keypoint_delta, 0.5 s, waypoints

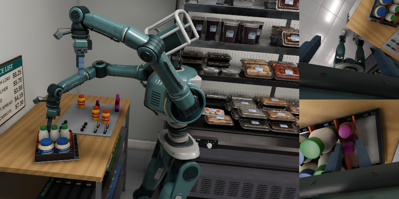R -480 742 1467, -18 98 -5, -27 0 96, 28. L -254 330 1191, 0 100 0, -28 0 96, 110. Base. Camera 850, 3 35 94, 100 -7 0

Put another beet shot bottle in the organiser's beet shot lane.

R523457549502500485496501515 B500500500
